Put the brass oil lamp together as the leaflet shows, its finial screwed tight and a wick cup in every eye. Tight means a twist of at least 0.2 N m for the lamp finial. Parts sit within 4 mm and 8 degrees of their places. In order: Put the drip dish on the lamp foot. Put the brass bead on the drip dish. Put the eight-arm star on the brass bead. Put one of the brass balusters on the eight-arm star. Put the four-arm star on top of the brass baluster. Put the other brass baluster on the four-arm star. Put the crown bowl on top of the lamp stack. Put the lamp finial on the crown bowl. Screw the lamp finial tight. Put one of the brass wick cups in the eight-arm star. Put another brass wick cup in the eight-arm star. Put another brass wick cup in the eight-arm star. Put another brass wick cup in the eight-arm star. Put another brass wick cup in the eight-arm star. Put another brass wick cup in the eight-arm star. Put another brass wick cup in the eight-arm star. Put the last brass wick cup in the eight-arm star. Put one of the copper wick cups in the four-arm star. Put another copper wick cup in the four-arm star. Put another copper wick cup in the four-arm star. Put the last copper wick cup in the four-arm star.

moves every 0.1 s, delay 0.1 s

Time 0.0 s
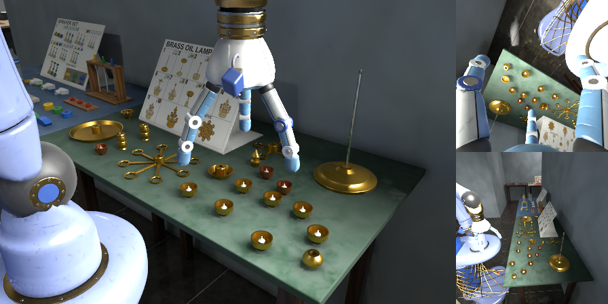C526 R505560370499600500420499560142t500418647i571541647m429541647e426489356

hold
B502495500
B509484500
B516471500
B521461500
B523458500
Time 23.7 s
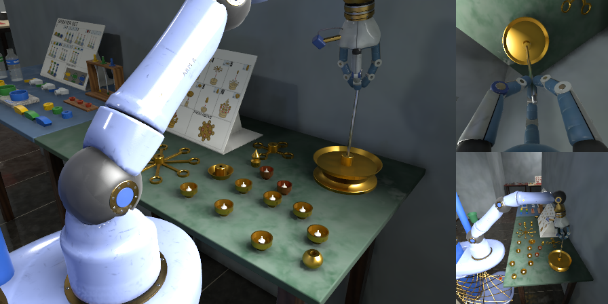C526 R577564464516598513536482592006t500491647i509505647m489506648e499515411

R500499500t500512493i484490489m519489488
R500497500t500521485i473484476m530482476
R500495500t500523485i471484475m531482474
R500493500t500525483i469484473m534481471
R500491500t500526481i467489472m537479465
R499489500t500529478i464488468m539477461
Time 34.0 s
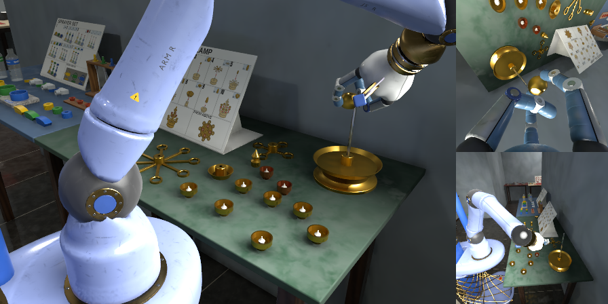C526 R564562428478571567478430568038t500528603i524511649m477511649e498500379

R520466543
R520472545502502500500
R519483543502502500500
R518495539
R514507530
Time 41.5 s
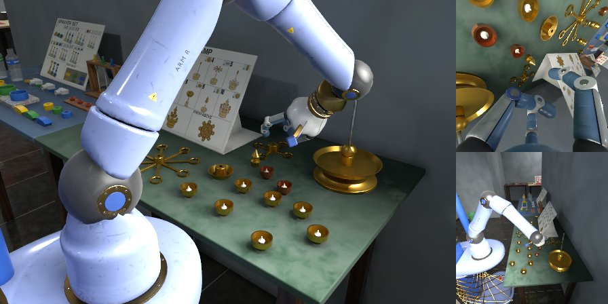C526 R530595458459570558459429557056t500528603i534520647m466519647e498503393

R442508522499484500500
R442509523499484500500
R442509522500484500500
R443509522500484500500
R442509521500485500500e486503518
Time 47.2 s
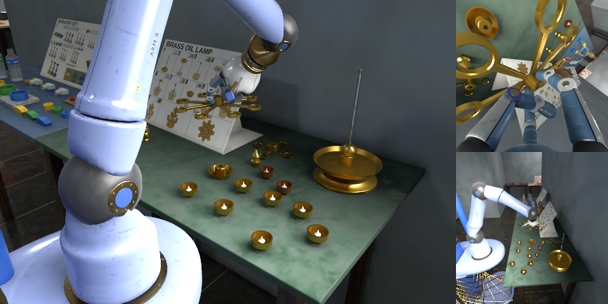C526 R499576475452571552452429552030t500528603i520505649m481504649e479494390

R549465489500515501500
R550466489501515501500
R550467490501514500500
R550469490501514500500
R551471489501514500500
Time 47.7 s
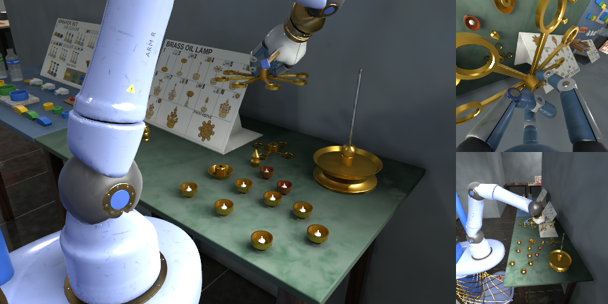C526 R526558470467570563468429563030t500528603i520505649m481504649e481494386

R552473489501514500500
R554476489501514500500
R555480489501512500500e522512509
R555484489501510500500
R551492491501508499500
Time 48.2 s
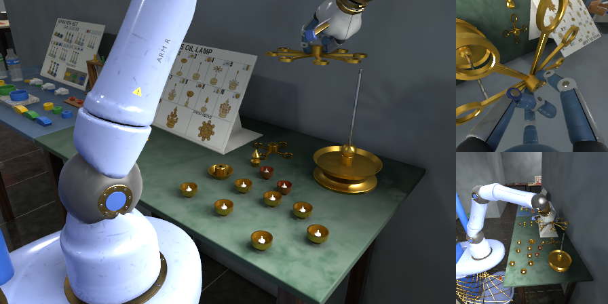C526 R555544465484570570485428568030t500528603i520505649m481504649e491498388

R545500491501506499500
R533509493
R522515496
R511514498501501500500
R504510499
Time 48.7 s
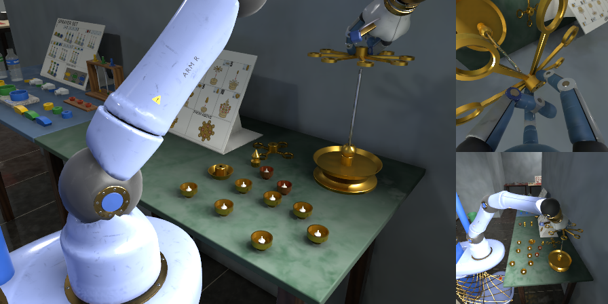C526 R577546461490570571490428569030t500528603i520505649m481504649e506508391

R500505500
hold
hold
hold
R500500500
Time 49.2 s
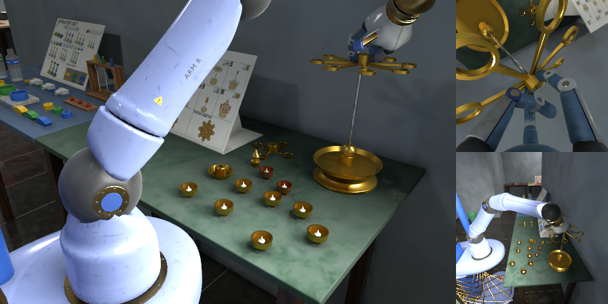C526 R578549461490569571491428569030t500528603i520505649m481504649e506508391

R500501501500499500500
R500504502
R500506502
R500507501
R500506500
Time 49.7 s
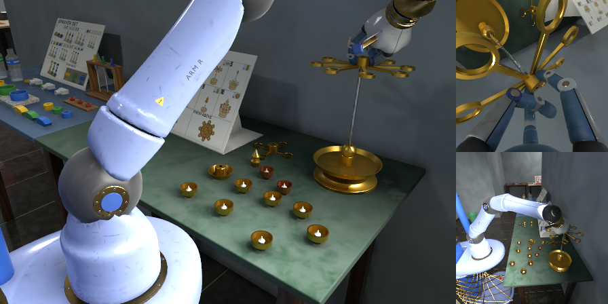C526 R578551462489569571490428569030t500528603i520505649m481504649e507509392

R500504499
R500502499
hold
R500500500
hold
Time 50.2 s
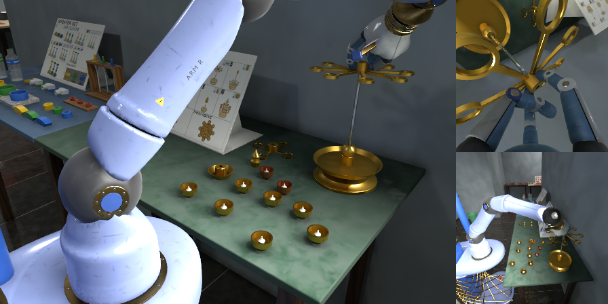C526 R578554462490569571490428569029t500528603i520505649m481504649e507509392

hold
R500504499
R500511499
R500521499
R500531499
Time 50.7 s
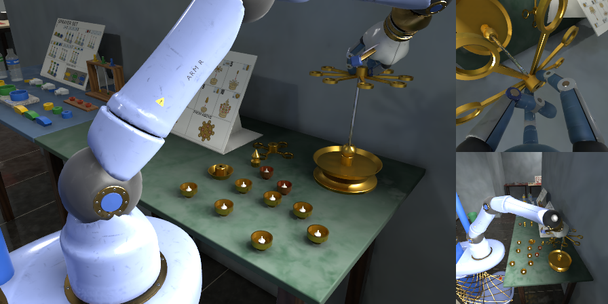C526 R578558462490569571490428569030t500528603i520505649m481504649e507509392

R500540499
R500546500500499500500
R500549500e508510507
R500547499e508511507
R500542499
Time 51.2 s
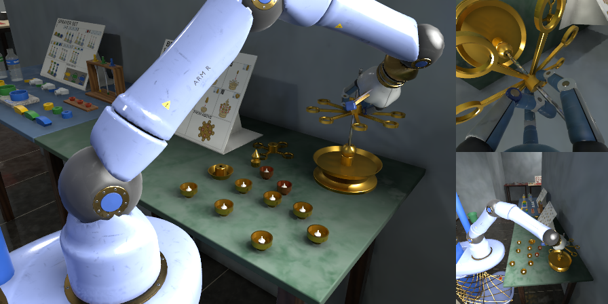C526 R578581462489569571490428569030t500528603i520504649m481504649e510512394

R500536499
R500529500
R500522500
R500514499
R500509499
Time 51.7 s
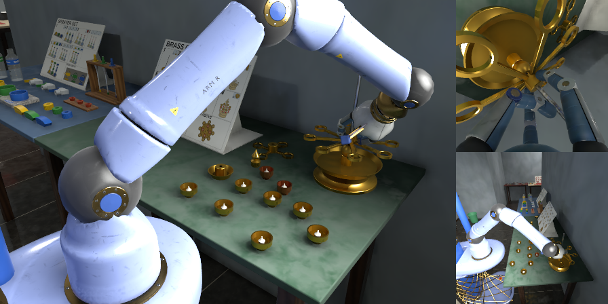C526 R578598462489569571490428569029t500528603i520504649m481504649e515518396

hold
hold
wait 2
Ri506504500m494504500
Ri511506500m490506500
Ri510506499m491505499
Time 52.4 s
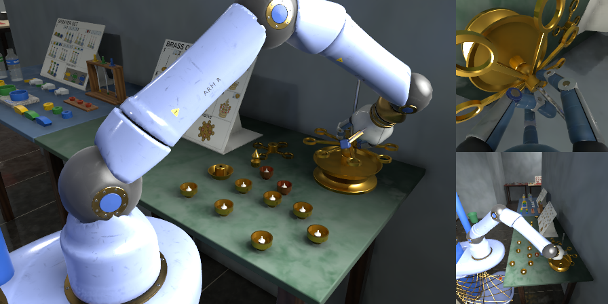C526 R578600462489569571490428569032t500528603i522505649m480505649e515519396

R499501500i511507499m490507499
Ri504506499m494507499
R500500500i500505499m497506499
Ri498504499m500504499
hold
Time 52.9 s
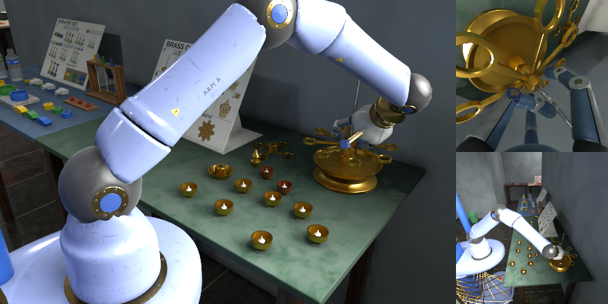C526 R578600462489569571490428569048t500528603i531515648m470515648e515519396

hold
R500496496m501501499
R501491491i500501499
R502484483
R502478478
R494475479
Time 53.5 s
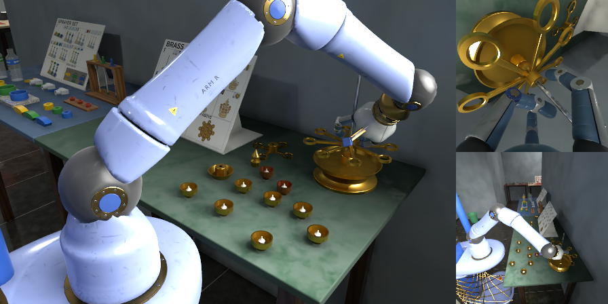C526 R578596458489569571490428569048t500528603i530517647m471517647e514517394

R482477484500498500500
R465481493500496500500
R453485501500494500500
R445491510499491501500
R443497516499488501500
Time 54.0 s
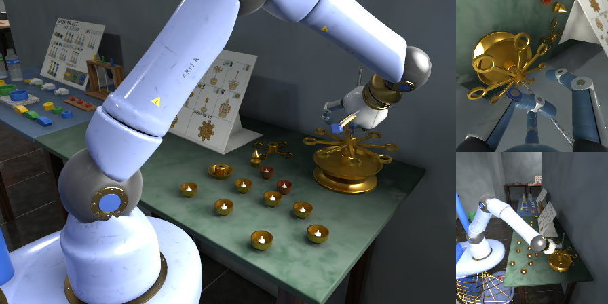C526 R565585451487569571486428568048t500528603i530517646m471517647e503505388

R442501520499485500500e477489505
R442503521499484500500
R443505523499484501500
R445507525499484501500
R445508526500484500500
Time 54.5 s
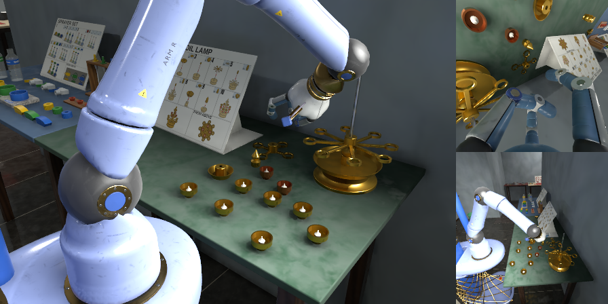C526 R534586461470570565470429563048t500528603i530517646m471517647e491499389

R445508526500484500500
R446508526500485500500
R447509527499485500500
R446509526499485500500
R446509527500485500500
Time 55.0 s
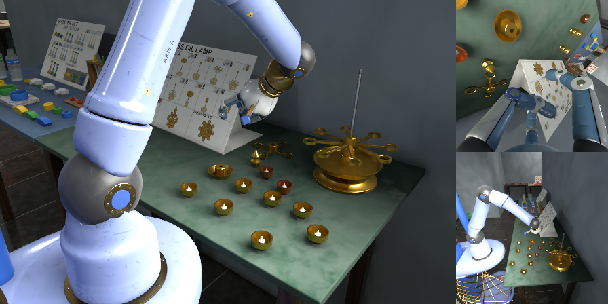C526 R504590475453571553453429553048t500528603i530517646m471517647e486499395

R446509527500485500500
R446508527500485500500e491508523
R445508526500485500500e489509525
R445508526500485500500
R445508526500485499500
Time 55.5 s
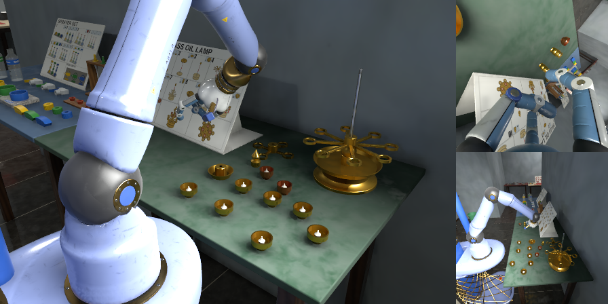C526 R474595489440571537440430538048t500528603i530517646m471517647e482503407

R445509525501486499500
R445510523501488500500
R446511522500490500500
R451513519500492500500
R457515515501495500500
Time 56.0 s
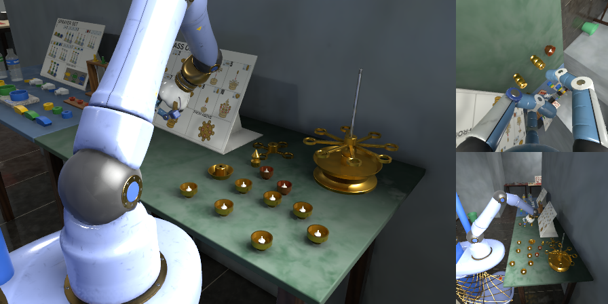C526 R445601501434572521431431522048t500528603i530517646m471517647e476511421

R469517511501498500500
R478517507
R487514504e494508508
R495510502500500500500e496505505
R498505500e498503503
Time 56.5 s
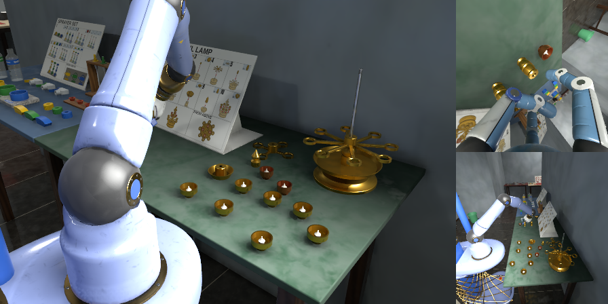C526 R429609507433572517430431518048t500528603i530517646m471517647e471518428

hold
hold
hold
R500503500
R498508501
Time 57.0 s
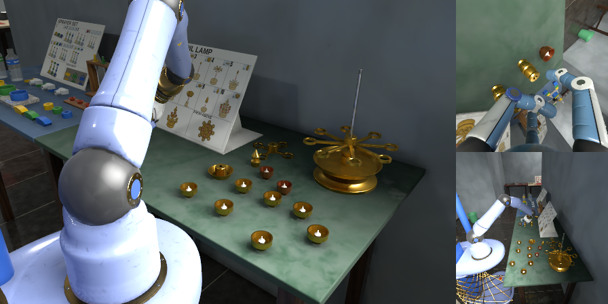C526 R428610507433572517430431518048t500528603i530517646m471517647e470518429

R496514502
R494517502
R494517501
R494514501
R496510501
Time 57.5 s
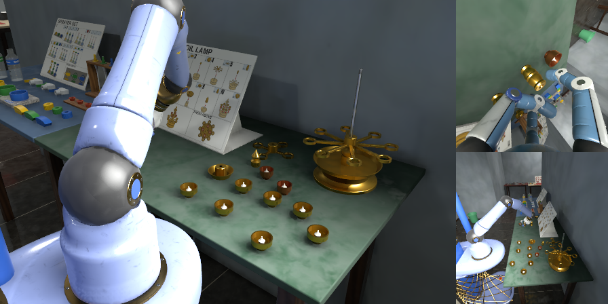C526 R426617507433572517430431518048t500528603i530517646m471517647e470522432

R498506501
R499503500
hold
hold
hold
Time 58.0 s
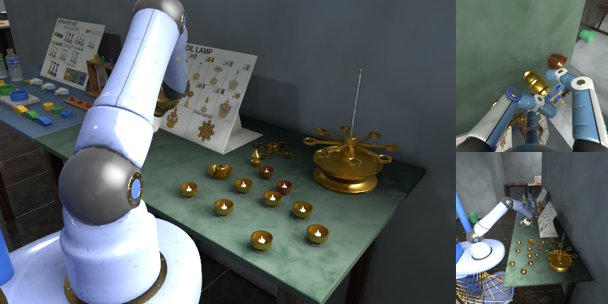C526 R425621508433572517430431518048t500528603i530517646m471517647e470524434

Ri491495502m509495502
hold
Ri491495502m509495502
Ri488493499m512493499
Ri487493498m513492497
Ri486492497m515492496
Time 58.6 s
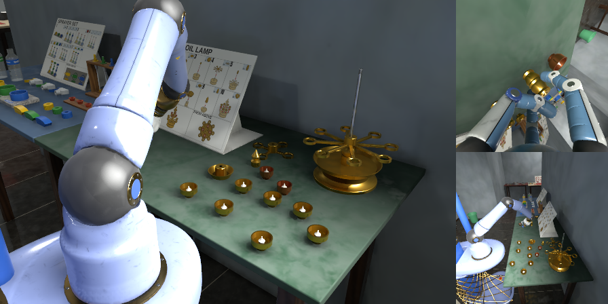C526 R425621508433572517430431518034t500528603i521511649m480510649e470524434

Ri485493496m515494495
Rm514496495
Rm514497495
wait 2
R501495500
R501488499
R504476498
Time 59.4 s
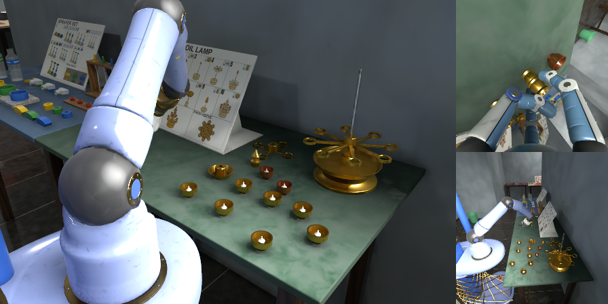C526 R425620508433572517430431518031t500528603i521508651m481507650e470524433

R509465497501501500500
R523459493501502500500
R536457488500504501500e507474475
R545459485499507501500
R547463484499509500500
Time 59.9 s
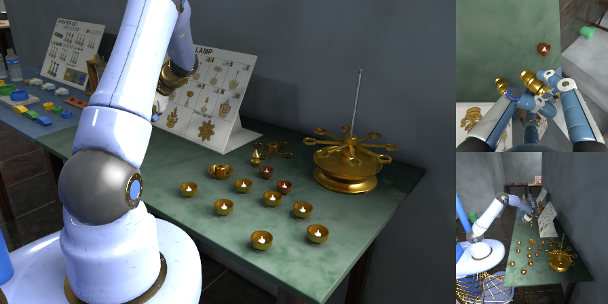C526 R434602505433572520431430520031t500528603i520505650m481507650e472513424

R550466484500511500500
R552467483500512501500
R552468483500513501500
R552469483500514501500
R553470482500514501500
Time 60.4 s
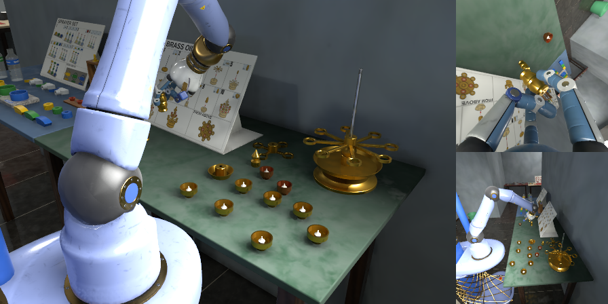C526 R461584497439571534437430534031t500528603i520505650m481507650e476501407

R553471482500514500500
R553471483500514500500
R553472483500514501500
R553472483500514501500
R553473482500514500500
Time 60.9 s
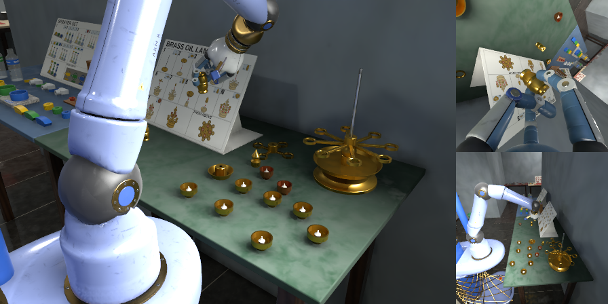C526 R489568488449570550449429549031t500528603i520505650m481507650e478495394

R553473482500514500500
R554474482500514500500
R554475483500514500500
R553476483500514500500
R554477483501515500500
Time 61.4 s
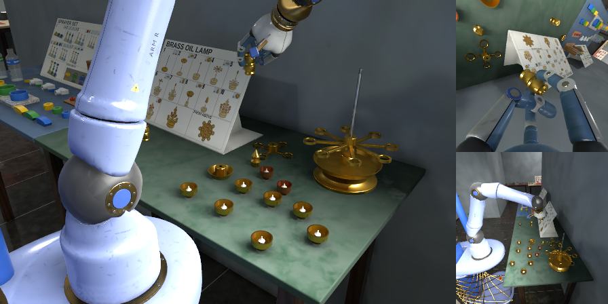C526 R519554479464570561464429560030t500528603i520505650m481507650e481494389

R554477482501515500500e511505501
R555478482501514500500e514507504
R555480483501513500500
R556482483501512500500
R555486482500511500500
